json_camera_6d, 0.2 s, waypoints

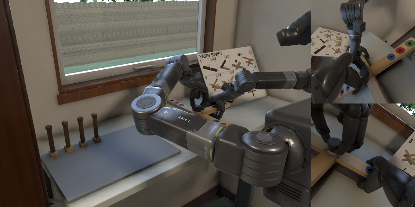R 265 63 1192, -14 95 27, -61 -30 74, 30, tips 16 23 124, 21 68 125, 5 68 125, -12 67 121, -27 65 109. L 180 16 1104, 0 93 38, -84 20 -49, 22, tips 14 -27 124, 24 -63 125, 6 -65 125, -10 -43 56, -22 -42 51. Base. Camera 1406, -1 -93 -37
{"right": {"position": [0.265, 0.063, 1.192], "rotation": [-0.783, 0.065, -0.619, -0.607, -0.297, 0.737], "gripper": 0.030, "thumb": [0.016, 0.023, 0.124], "index": [0.021, 0.068, 0.125], "middle": [0.005, 0.068, 0.125], "ring": [-0.012, 0.067, 0.121], "little": [-0.027, 0.065, 0.109]}, "left": {"position": [0.180, 0.016, 1.104], "rotation": [0.535, 0.317, -0.783, -0.845, 0.205, -0.494], "gripper": 0.022, "thumb": [0.014, -0.027, 0.124], "index": [0.024, -0.063, 0.125], "middle": [0.006, -0.065, 0.125], "ring": [-0.010, -0.043, 0.056], "little": [-0.022, -0.042, 0.051]}, "base": [0.000, 0.000, 0.000]}

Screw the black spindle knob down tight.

{"right": {"position": [0.265, 0.063, 1.192], "rotation": [-0.784, 0.065, -0.617, -0.606, -0.299, 0.737], "gripper": 0.016, "thumb": [0.017, 0.057, 0.112], "index": [0.020, 0.047, 0.118], "middle": [0.005, 0.060, 0.123], "ring": [-0.012, 0.062, 0.120], "little": [-0.027, 0.065, 0.109]}, "left": {"position": [0.181, 0.015, 1.104], "rotation": [0.455, 0.330, -0.827, -0.890, 0.179, -0.419], "gripper": 0.007, "thumb": [0.014, -0.048, 0.117], "index": [0.022, -0.052, 0.121], "middle": [0.006, -0.052, 0.119], "ring": [-0.010, -0.042, 0.056], "little": [-0.021, -0.040, 0.052]}, "base": [0.000, 0.000, 0.001]}
